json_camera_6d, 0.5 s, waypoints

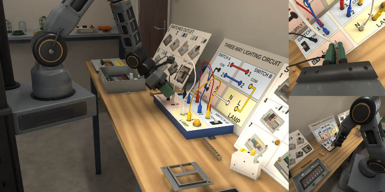R 100 -15 1212, 69 72 9, -24 34 -91, 11. Base. Camera 492, 1 -94 -35
{"arm": {"position": [0.100, -0.015, 1.212], "rotation": [0.687, -0.603, -0.405, -0.237, 0.341, -0.910], "gripper": 0.011}, "base": [0.000, 0.000, 0.000]}

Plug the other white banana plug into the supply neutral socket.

{"arm": {"position": [0.100, -0.008, 1.215], "rotation": [0.688, -0.602, -0.405, -0.237, 0.341, -0.910], "gripper": 0.000}, "base": [0.000, 0.000, 0.000]}
